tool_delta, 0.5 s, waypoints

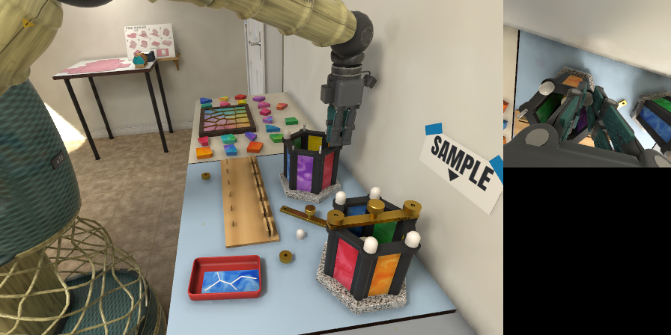R 198 319 631, 0 100 0, 12 0 -99, 13. Camera 480, -3 53 85, 100 5 0

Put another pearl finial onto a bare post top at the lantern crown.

R500500498500500500523
